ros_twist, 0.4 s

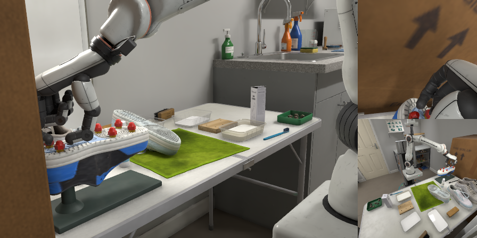R 505 448 862, 8 9 -99, 60 79 11, 8, tips 25 45 154, 25 88 157, 10 62 96, -14 58 83, -31 57 76. Base. Camera -112 767 1072, 66 -71 -24, -74 -67 -3

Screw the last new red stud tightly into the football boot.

twist: {linear: {x: 0.000, y: 0.005, z: 0.001}, angular: {x: 0.01, y: 0.01, z: 0.83}}
gripper: {position: 0.008}
thumb: {thumb_x: 0.000, thumb_y: 0.000, thumb_z: 0.000}
index: {index_x: 0.000, index_y: 0.000, index_z: 0.000}
middle: {middle_x: -0.002, middle_y: 0.003, middle_z: 0.012}
ring: {ring_x: 0.001, ring_y: 0.005, ring_z: 0.015}
little: {little_x: 0.000, little_y: -0.003, little_z: 0.012}
cmd_vel: {linear: {x: 0.000, y: 0.000}, angular: {z: 0.000}}
